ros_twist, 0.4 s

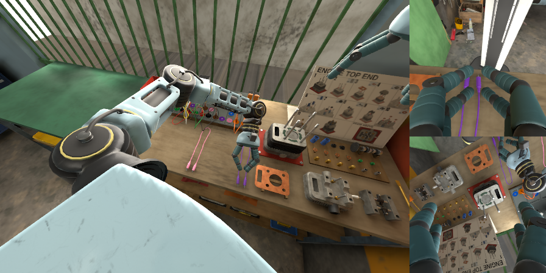R 548 -25 1226, 0 0 -100, 0 100 0, 112, tips 19 -66 131, 19 66 131, -19 66 131, -19 -66 131. L 371 93 897, -73 -40 -56, -49 87 1, 10, tips 19 13 131, 19 -14 131, -19 -13 131, -19 13 131. Base. Head 43 54. Camera 109 51 1398, 43 40 -81, 68 -74 0

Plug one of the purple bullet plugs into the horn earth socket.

right_twist: {linear: {x: 0.000, y: 0.001, z: 0.000}, angular: {x: 0.00, y: 0.00, z: 0.00}}
right_gripper: {position: 0.112}
right_thumb: {thumb_x: 0.000, thumb_y: 0.000, thumb_z: 0.000}
right_index: {index_x: 0.000, index_y: 0.000, index_z: 0.000}
right_middle: {middle_x: 0.000, middle_y: 0.000, middle_z: 0.000}
right_ring: {ring_x: 0.000, ring_y: 0.000, ring_z: 0.000}
left_twist: {linear: {x: -0.010, y: -0.001, z: -0.024}, angular: {x: -0.06, y: 0.10, z: 0.06}}
left_gripper: {position: 0.010}
left_thumb: {thumb_x: 0.000, thumb_y: 0.000, thumb_z: 0.000}
left_index: {index_x: 0.000, index_y: 0.000, index_z: 0.000}
left_middle: {middle_x: 0.000, middle_y: 0.000, middle_z: 0.000}
left_ring: {ring_x: 0.000, ring_y: 0.000, ring_z: 0.000}
cmd_vel: {linear: {x: 0.000, y: 0.000}, angular: {z: 0.000}}
head: {pan: 0.00, tilt: 0.00}
